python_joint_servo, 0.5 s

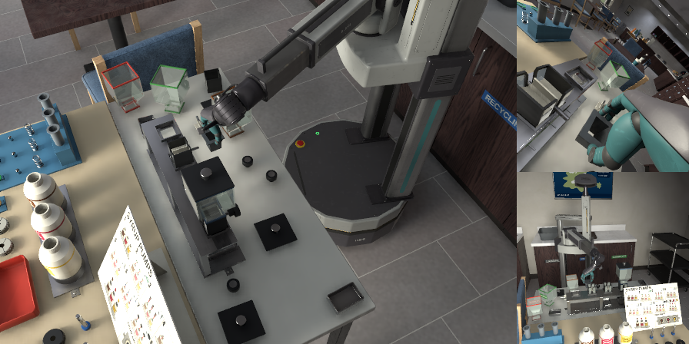R joints -38 84 162 -35 -95 107, 609 294 182, 0 1 -100, 36 -93 -1, 52, tips 15 15 122, 24 83 123, 6 82 123, -8 29 64, -17 31 56. Torso joints 689. Base. Camera 617 1307 1322, -9 -59 -80, -99 16 -1
arm.servo_j([-0.655, 1.467, 0.162, -0.609, -1.654, 1.861])
arm.gripper.move(0.052)
arm.move_thumb(0.015, 0.015, 0.122)
arm.move_index(0.024, 0.083, 0.123)
arm.move_middle(0.006, 0.082, 0.123)
arm.move_ring(-0.008, 0.029, 0.064)
arm.move_little(-0.017, 0.031, 0.056)
torso.move(0.689)
base.move(0.000, 0.000, 0.000)

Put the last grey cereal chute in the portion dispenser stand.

arm.servo_j([-0.506, 1.547, 0.213, -0.634, -1.658, 1.730])
arm.gripper.move(0.037)
arm.move_thumb(0.017, 0.044, 0.114)
arm.move_index(0.023, 0.070, 0.123)
arm.move_middle(0.006, 0.064, 0.119)
arm.move_ring(-0.008, 0.029, 0.063)
arm.move_little(-0.016, 0.031, 0.057)
